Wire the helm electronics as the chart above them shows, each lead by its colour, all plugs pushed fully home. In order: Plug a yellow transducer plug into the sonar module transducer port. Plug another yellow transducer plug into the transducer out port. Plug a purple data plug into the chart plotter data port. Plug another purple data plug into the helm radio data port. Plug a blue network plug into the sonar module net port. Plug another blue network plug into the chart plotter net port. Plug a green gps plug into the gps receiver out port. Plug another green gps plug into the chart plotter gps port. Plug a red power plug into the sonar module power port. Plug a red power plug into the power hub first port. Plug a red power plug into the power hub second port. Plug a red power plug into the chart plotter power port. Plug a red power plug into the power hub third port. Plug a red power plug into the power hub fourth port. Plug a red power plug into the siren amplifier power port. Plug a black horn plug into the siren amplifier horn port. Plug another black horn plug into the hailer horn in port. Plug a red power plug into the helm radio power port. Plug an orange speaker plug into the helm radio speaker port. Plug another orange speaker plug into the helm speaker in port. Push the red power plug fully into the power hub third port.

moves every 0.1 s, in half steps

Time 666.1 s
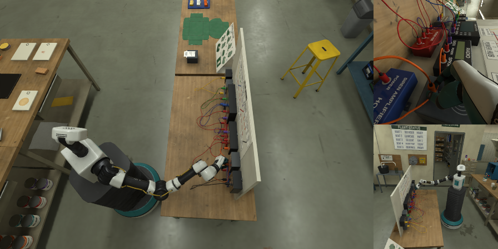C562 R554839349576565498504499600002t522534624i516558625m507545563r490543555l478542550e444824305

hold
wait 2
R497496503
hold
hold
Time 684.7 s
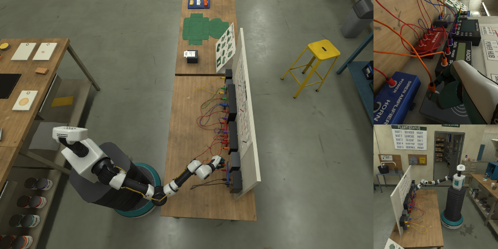C562 R548840349574566493510500600003t520534624i516559625m507545562r490544555l478542550e441827298

Rt497514495
R497496500499504498500m500499501l500500501
hold
hold
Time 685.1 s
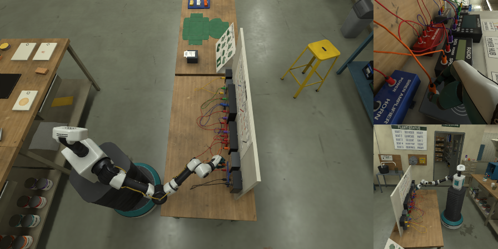C562 R548839349574566488515500599004t517533624i516559625m507545562r490544555l478542550e441828300

hold
R497498500502490499500
R502498499499470496500
R503496495501466494500t500517494i503483493r500499501
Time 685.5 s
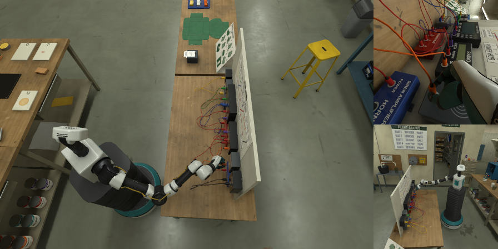C562 R549840349576564497503501600004t517533624i516559625m507545563r490544555l478542551e441826298

R505494496502478496500
R504496499t500515495i503485494
R504496502
R504494502
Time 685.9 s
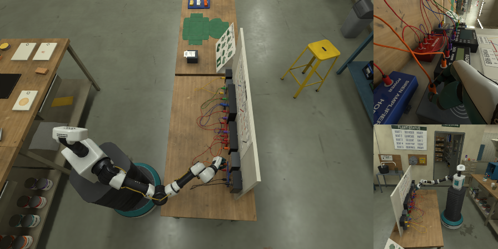C562 R550840349577564503497500600004t516533624i516559625m507545563r490543556l478542551e442824298

R504494499t500515495
R506496498t500519494i503482493
R504496499t500522492i503478491
R506496501t500526490i503475489
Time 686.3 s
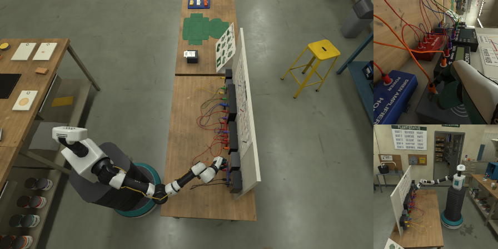C562 R551839349577564502497500600003t517533624i518559625m507545563r490543556l478542551e443824300

R507498499t501529488i503472486
R498496501t502532485i504469483
R494496502t502533484i504468482
Rt503533484
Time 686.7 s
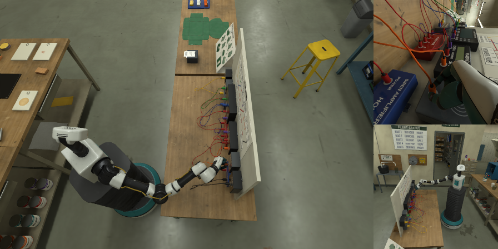C562 R552839349577564502497500600003t516534624i516559625m507545563r490543556l478542551e443824300

hold
hold
hold
R496496501t503532485i506469483
R498496501500502500500t501525490i504476489m500501499r499501499l500500499
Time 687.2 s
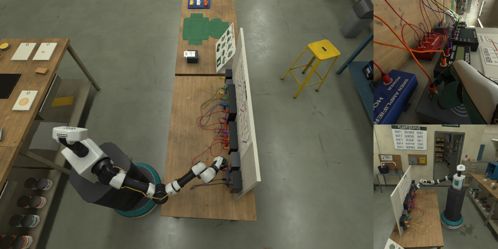C562 R552839349577564502497500600003t516534624i516559625m507545563r490543556l478542551e443824300

R501496502498506501500t500517494i502483493m500501498r499501498
R504494502498508501500t500516494m500501499r500501499
R507494499t501520493i504480492l501500500
R509496498t501524491i505477490m500499501r500500501
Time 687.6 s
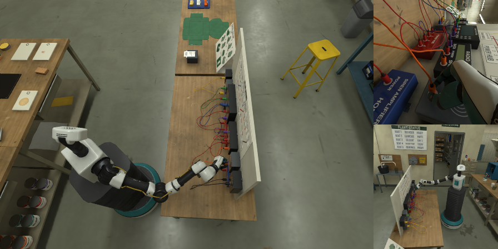C562 R552839349576565499501500600004t516533624i516559625m507546561r490544555l477542550e443824302

R510496497t501527489i505474488
R512496496t501530486i506471485
R513496494t501533484i507468483
R516498495
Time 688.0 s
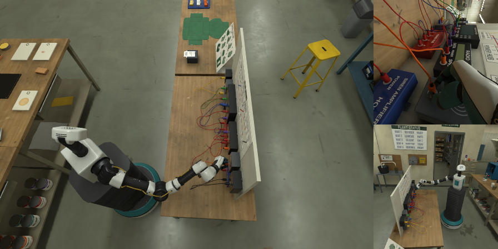C562 R553839349576565499501500600002t518534624i516559625m507545562r490544556l478542550e444824304

R516496495
R518496493
R515496493
R518496493t502533484i506469483
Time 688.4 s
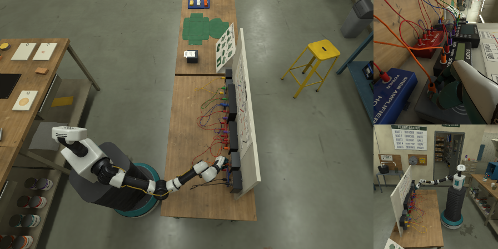C562 R554839349576565500500500600002t518535624i516559625m507545562r490544556l478542550e445823306

R521496494
R522496492
R524498491
R501500502500500500500
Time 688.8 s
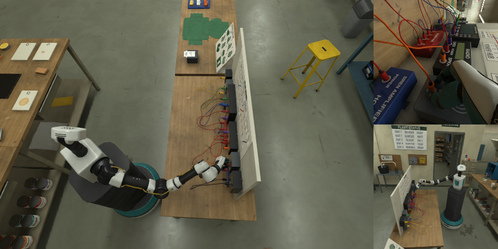C562 R555839348576565500500500600002t521535623i517559625m507545562r490544556l478542550e446822307

R500500500499502498500
hold
hold
hold
